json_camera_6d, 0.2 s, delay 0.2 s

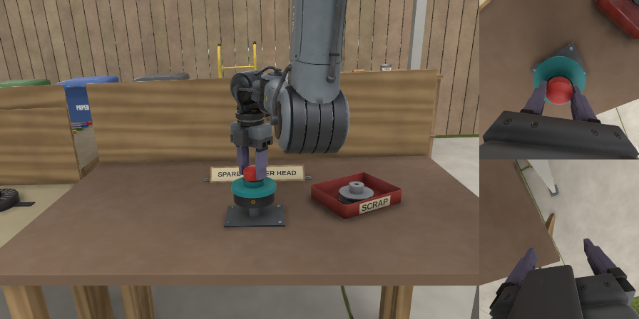R 666 47 784, 5 94 33, 97 4 -25, 94. L 32 30 940, 5 94 33, 72 20 -67, 47. Base. Camera 467, -5 -94 -33
{"right": {"position": [0.666, 0.047, 0.784], "rotation": [0.245, -0.334, 0.910, 0.968, 0.035, -0.247], "gripper": 0.094}, "left": {"position": [0.032, 0.030, 0.940], "rotation": [0.696, -0.270, 0.665, 0.716, 0.201, -0.668], "gripper": 0.047}, "base": [0.000, 0.000, 0.000]}

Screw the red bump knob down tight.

{"right": {"position": [0.667, 0.047, 0.784], "rotation": [0.245, -0.334, 0.910, 0.968, 0.035, -0.247], "gripper": 0.094}, "left": {"position": [0.033, 0.030, 0.940], "rotation": [0.965, -0.131, 0.228, 0.258, 0.312, -0.914], "gripper": 0.037}, "base": [0.000, 0.000, 0.000]}
